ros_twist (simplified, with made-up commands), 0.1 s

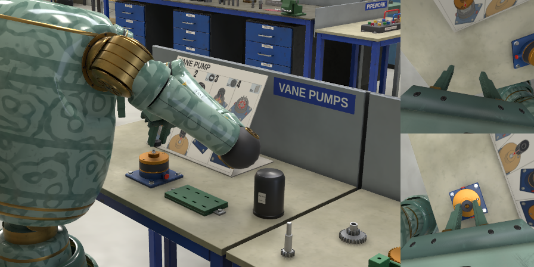R 376 -14 110, 5 42 -91, 99 -11 0, 26. L 428 221 131, 0 0 -100, -55 -84 0, 60. Base. Camera -616 -1279 659, 64 70 -31, 74 -67 0

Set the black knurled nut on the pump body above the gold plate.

right_twist: {linear: {x: -0.014, y: 0.014, z: -0.022}, angular: {x: 0.04, y: 0.00, z: 0.04}}
right_gripper: {position: 0.000}
left_twist: {linear: {x: 0.000, y: 0.000, z: 0.000}, angular: {x: 0.00, y: 0.00, z: 0.00}}
left_gripper: {position: 0.060}
cmd_vel: {linear: {x: 0.000, y: 0.000}, angular: {z: 0.00}}
